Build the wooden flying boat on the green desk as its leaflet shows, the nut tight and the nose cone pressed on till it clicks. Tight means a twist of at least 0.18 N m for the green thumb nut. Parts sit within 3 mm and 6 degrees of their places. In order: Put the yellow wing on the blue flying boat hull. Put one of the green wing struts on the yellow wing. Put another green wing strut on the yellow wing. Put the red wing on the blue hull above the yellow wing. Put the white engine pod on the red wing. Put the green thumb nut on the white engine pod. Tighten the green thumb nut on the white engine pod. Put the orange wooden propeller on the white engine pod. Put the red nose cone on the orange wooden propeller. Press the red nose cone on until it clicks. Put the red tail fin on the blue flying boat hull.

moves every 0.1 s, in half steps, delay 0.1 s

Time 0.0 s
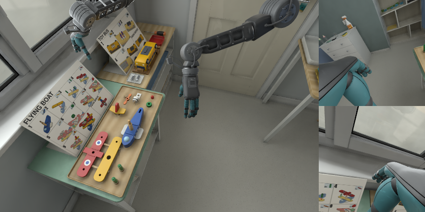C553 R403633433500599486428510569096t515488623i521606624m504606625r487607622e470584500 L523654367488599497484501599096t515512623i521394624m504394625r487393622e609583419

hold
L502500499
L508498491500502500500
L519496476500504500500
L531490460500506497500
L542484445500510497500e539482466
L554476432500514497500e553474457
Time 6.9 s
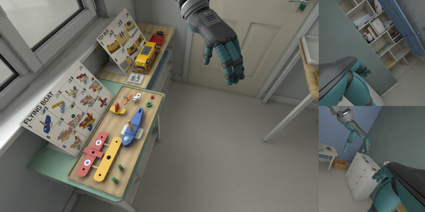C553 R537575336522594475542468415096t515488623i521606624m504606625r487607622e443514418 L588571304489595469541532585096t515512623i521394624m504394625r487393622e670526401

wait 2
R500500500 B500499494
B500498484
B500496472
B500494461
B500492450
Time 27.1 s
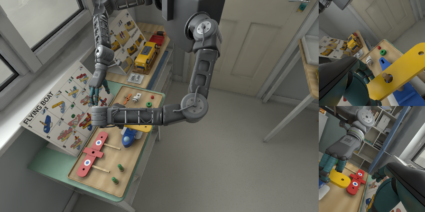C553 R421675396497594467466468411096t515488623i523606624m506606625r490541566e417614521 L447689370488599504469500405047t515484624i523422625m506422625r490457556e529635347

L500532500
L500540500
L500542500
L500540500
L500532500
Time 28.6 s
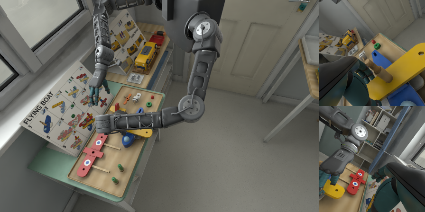C553 R421675396497594467466468411096t515488623i523606624m506606625r490541566e417614521 L447702370489599504469500405047t515484624i523422625m506422625r490457556e528640350

hold
hold
hold
Lt501483497i499509498m500508498
Lt500494500i500503500m500503500
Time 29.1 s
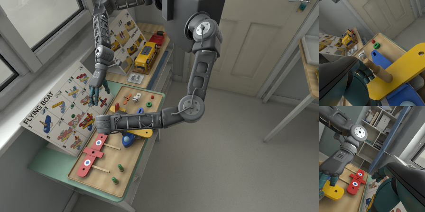C553 R421675396497594467466468411096t515488623i523606624m506606625r490541566e417614521 L447703370489599504469500405047t515484624i523422625m506422625r490457556e528640350

Lt500501500i500499500m500499500
Lt500503500i500497500m500497500
Lt500504500i500495500m500495500
Lt500510500i500490500m500490500r500502504
Lt500508500i500493500m500494500r500501505
Lt500504500i500497500r500501505
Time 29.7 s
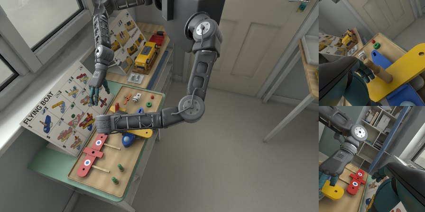C553 R421675396497594467466468411096t515488623i523606624m506606625r490541566e417614521 L447703370489599504469500405059t515490625i524416626m506416625r490457557e528640350

Lr500501505
Lr500501505
Lr500501504
hold
L500496500
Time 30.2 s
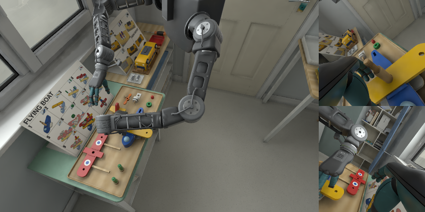C553 R421675396497594467466468411096t515488623i523606624m506606625r490541566e417614521 L447703370489599504469500405067t515494625i524413626m506413625r490459566e528640350

L500484500
L500470500
L500464500
L500468500
L500480500
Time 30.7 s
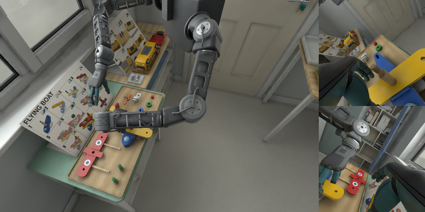C553 R421675396497594467466468411096t515488623i523606624m506606625r490541566e417614521 L447697370488599504469500405067t515494625i524413626m506413625r490460566e528638349

hold
L500498500
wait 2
Li500499500m500501500
Lt500504500i498495500m499511498
Lt500511500i495488500m498534480
Lt501515499i494487499m499539462
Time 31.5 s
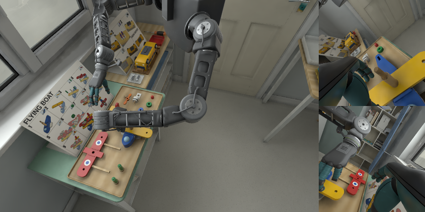C553 R421675396497594467466468411096t515488623i523606624m506606625r490541566e417614521 L447696370489599504469500405067t515495625i523411626m506416625r490460566e529638349

Lt501513498i494488498m501528459
hold
Lm501503490
Lm501501494
Lt500501500m500500495
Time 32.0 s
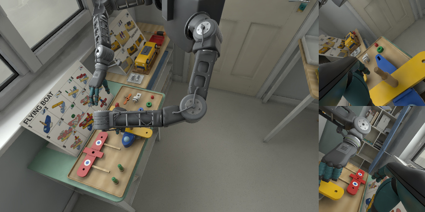C553 R421675396497594467466468411096t515488623i523606624m506606625r490541566e417614521 L447696370489599504469500405071t515511623i515394624m506457579r490460566e529638349

hold
hold
L501486486500492506500t500483502i500512502
L502472469498484510500t500488502
L507458447497476515500t500487501i500514501e551470477
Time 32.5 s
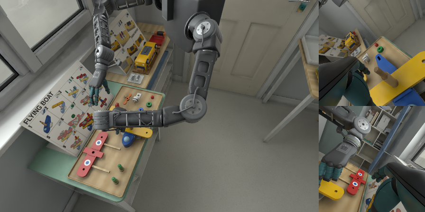C553 R421675396497594467466468411096t515488623i523606624m506606625r490541566e417614521 L447695369487599504470500404066t515508624i515398625m506457574r490460566e529637348

L509456437497472518500t500491500i500511500
L508458427500468521500t500491500i500511500
L508468424500468521500t500491499i500511499
L507480420500468521500t500491500i500511500
L507488417497468521500t500491500i500512500
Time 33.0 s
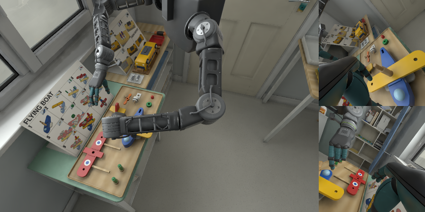C553 R421675396497594467466468411096t515488623i523606624m506606625r490541566e417614521 L448685353472596498495496400037t515490625i515419625m506457574r490460566e543631343

L508496414497466521500t500491500i500505500
L508504411498466523500t500491500i500505500
L508516414498468523500t500494498i500510498m500499499r500500499
L507528420498468523500t500497500i500503500m500499500r500501500
L504538425497468521500t501491498i501508498m500500499r500500499
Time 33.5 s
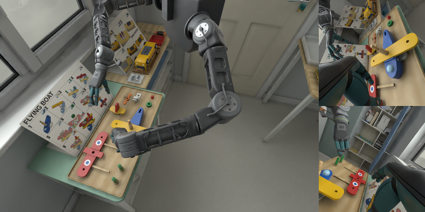C553 R421675396497594467466468411096t515488623i523606624m506606625r490541566e417614521 L449684331457589486524496403018t515477624i516431625m506457574r490460566e555628342

L503548431497468521500t501481495i502516495m500500497r500500497e521504503
L504548449497478515500t499501501i499497501m500500501r500500501
L504544470498486510500t499508502
L499526490r500500502
hold
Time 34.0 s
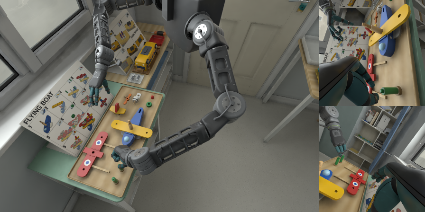C553 R421675396497594467466468411096t515488623i523606624m506606625r490541566e417614521 L450695316449582474545500411011t515471624i516435625m506456574r490460566e559630343

L500500500
hold
hold
L501510502
L500522503
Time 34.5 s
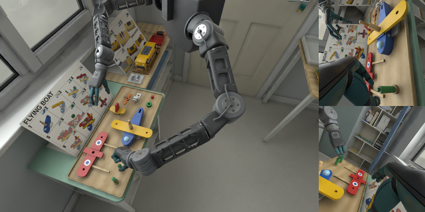C553 R421675396497594467466468411096t515488623i523606624m506606625r490541566e417614521 L450696316449582473546500411017t515476624i515431626m506456574r490460566e559630344

L500530503
L498528501
L500524500
L500520500
L500512500
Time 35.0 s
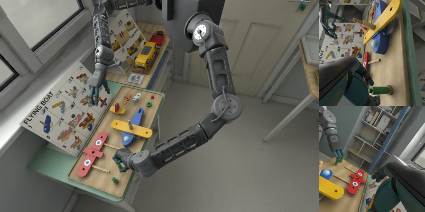C553 R421675396497594467466468411096t515488623i523606624m506606625r490541566e417614521 L450702316449582474546500411017t515476624i515431626m506456574r490460566e558633344

L500506500
hold
hold
hold
L498502501502502499500t500495500i500506500
hold
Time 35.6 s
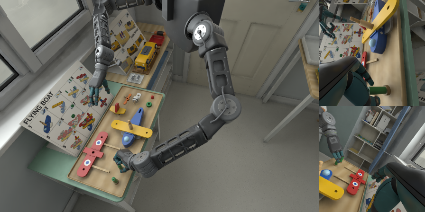C553 R421675396497594467466468411096t515488623i523606624m506606625r490541566e417614521 L450704316449582474546500411017t515475624i515431626m506456574r490460566e557634345

Lt500495500i500507500
Lt500496500i500506500
Lt500496500
Lt500496500
Lt500497499i501505498
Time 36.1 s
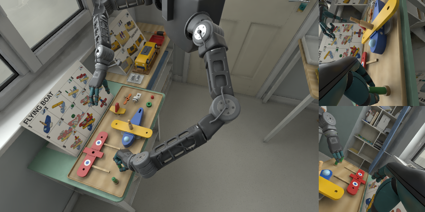C553 R421675396497594467466468411096t515488623i523606624m506606625r490541566e417614521 L450704316449582474545500411006t515469625i515440626m506456574r490460566e557635345

Lt501493498i502510497m500500498r500499498
L500498500t501492498i502510497m500500497r500500497
L500490500t501490497i501510497m500500497r500500497
L500482500t501489497m500500497r500500497
L500474497t501490497m500500497r500500497
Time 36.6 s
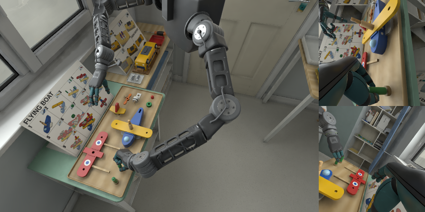C553 R421675396497594467466468411096t515488623i523606624m506606625r490541566e417614521 L450703316449582475545500411005t515469624i516442626m506456571r490460563e557634345

L500470497t501491497m500500497r500500497
L500472500m500500497r500500497
L500478500m500500497r500499497
L500488500t501489497m500500497r500499497
Li502510496m500500497
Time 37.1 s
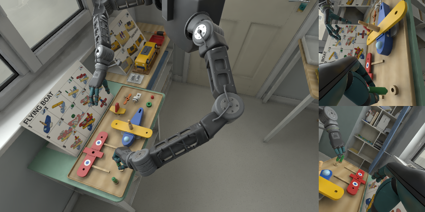C553 R421675396497594467466468411096t515488623i523606624m506606625r490541566e417614521 L450697316449582474545500411005t515469624i516442626m506456567r490459558e558631344

Lm500500497r500499499
Lr500499499
hold
L498496510500496500500
L495486525500490500500
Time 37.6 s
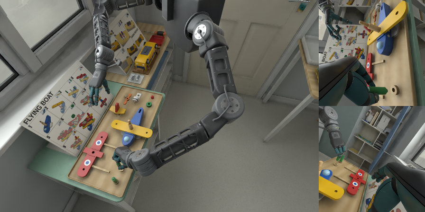C553 R421675396497594467466468411096t515488623i523606624m506606625r490541566e417614521 L450696316449582474545500411005t515469624i516442625m506456564r490458556e559631344

L489482549500480500500
L482484577500470500500
L479490592501464502500
L481492588501466502500
L483492575503470500500
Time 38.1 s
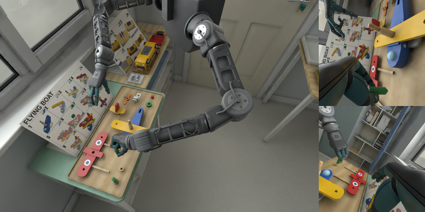C553 R421675396497594467466468411096t515488623i523606624m506606625r490541566e417614521 L446693331456582464563500423005t515469624i516442625m506456564r490458556e564626343

L484492570503472500500
L482492568503474503500
L484494570501474502500t502488497i501510497m500499499r500499500e489516502
L482492577503470500500e480530504
L477490589501464502500e468548509
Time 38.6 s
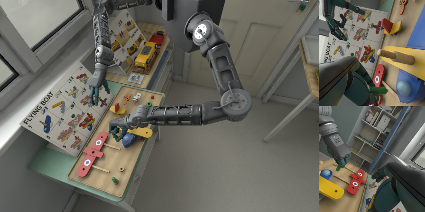C553 R421675396497594467466468411096t515488623i523606624m506606625r490541566e417614521 L443691349465583456579501439005t515468624i516441625m506455563r490457556e564626343

L473488597501458502500e455572518
L473488603501456502500e441586527
L477496586503464503500e442580531
L485512558501476502500e457558527
L494520527500486500500
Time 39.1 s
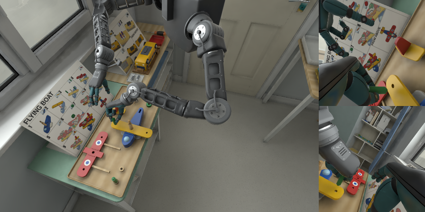C553 R421675396497595468466468411096t515488623i523606624m506606625r490541566e417614521 L437689372479583449594504467005t516468624i516441626m506455563r490457556e553642348

L499514508
hold
L500500500
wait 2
L500504500499500498500
L500506497497500497500
hold
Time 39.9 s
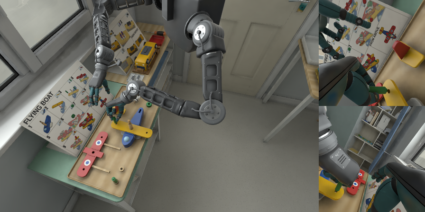C553 R421675396497594467466468411096t515488623i523606624m506606625r490541566e417614521 L437692374482583448596503471005t516468624i516441626m506455563r490457556e549647350

hold
hold
L501504502
L501508502
L501510502t501490497i502512496
L500510500
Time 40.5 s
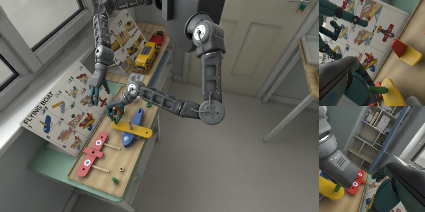C553 R421675396497594467466468411096t515488623i523606624m506606625r490541566e417614521 L437694374483583447596502471005t516468624i516441626m506455563r490457556e549647350

L500510500
L500508500
hold
L500502500
hold
hold
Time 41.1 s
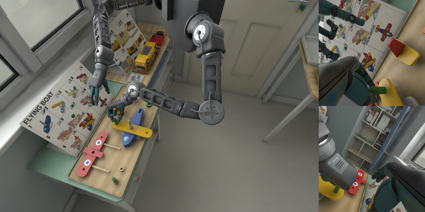C553 R421675396497594467466468411096t515488623i523606624m506606625r490541566e417614521 L437695374483583447596502471005t516468624i516441626m506455563r490457556e549648351

Lt500495498i501506498
Lt501500500i500501500
Lt500502500i500498500
Lt500504500i499496500
Lt500508500i500490499m500500502r500501502
Li499491500m500502506r500502506
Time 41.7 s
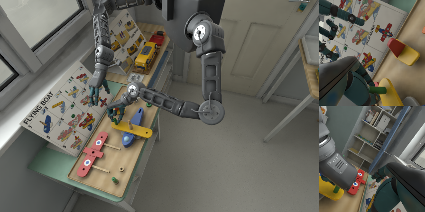C553 R421675396497594467466468411096t515488623i523606624m506606625r490541566e417614521 L437695374483583447596502471009t516471624i516439626m506455563r490457556e549648351

Lt500503500i500494500m500501504r500503507
Li500499500m500501506r500502506
Lt499499500m500500505r500501504
Lm500500505
L500498500r500500502
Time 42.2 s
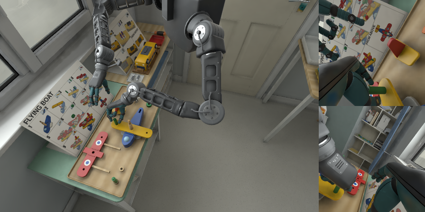C553 R421675396497594467466468411096t515488623i523606624m506606625r490541566e417614521 L437695374483583447596502471017t516476624i515431625m506457570r490460564e549648351

Lm500500502
L499488498
L500470497501498502500m500500501
L501462486505492506500
L502474469514482509500
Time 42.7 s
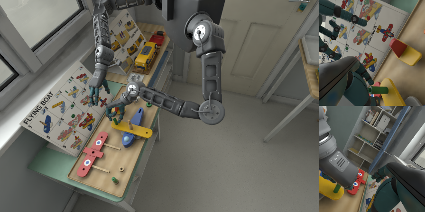C553 R421675396497594467466468411096t515488623i523606624m506606625r490541566e417614521 L437693373482583447596502471017t515476624i515431625m506457574r490460566e549647350

L505492454520474514500
L505500448524470516500
L508502448524470516500
L507500447524470516500
L507502447523470517500
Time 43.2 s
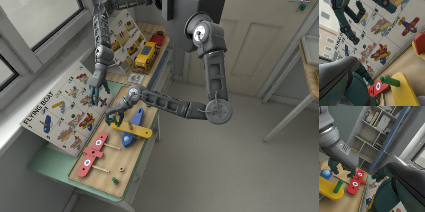C553 R421675396497594467466468411096t515488623i523606624m506606625r490541566e417614521 L438690363483589458599516493017t515476624i515431625m506457574r490460566e555644349

L505502448523470517500
L506502449523470517500
L507502447524470516500
L507502447524470516500
L507502447523470517500e516494500
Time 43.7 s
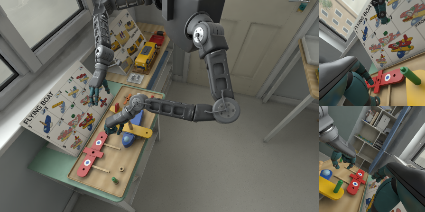C553 R421675396497594467466468411096t515488623i523606624m506606625r490541566e417614521 L440691351479594472593528523017t515476624i515431625m506457574r490460566e561643349

L506502449523470517500
L508504448523470517500
L506502449524470516500
L508504448524470516500
L505502448523470517500
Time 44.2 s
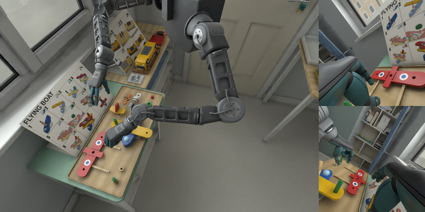C553 R421675396497594467466468411096t515488623i523606624m506606625r490541566e417614521 L441691338471595485579532552017t515476624i515431625m506457574r490460566e565643350

L508504448522470516500
L506502449522470516500
L508502448524470516500
L508504448524470516500
L508504448524470516500
